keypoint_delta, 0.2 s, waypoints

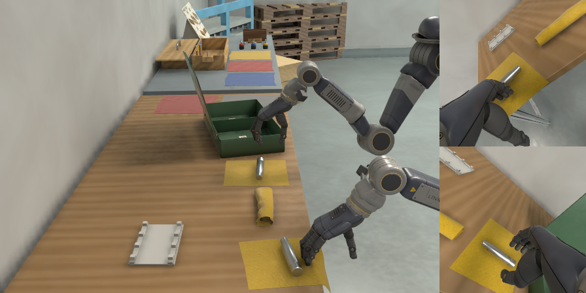R 137 590 1461, 1 100 0, -100 1 6, 50, tips 15 14 124, 21 79 126, 4 79 125, -12 80 122, -28 81 109. L 230 686 981, 3 100 0, 100 -3 -6, 90, tips 15 6 125, 21 -99 126, 4 -98 125, -13 -100 122, -28 -99 105. Base. Camera 1542, -1 38 92, 100 4 0

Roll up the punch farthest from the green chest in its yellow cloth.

R500500499504500502495500503t500500500i500500500m500500500r500500500l501500500 L498504500504496499513503500t500500500i500500500m500506501r500500499l500500500 B500500500
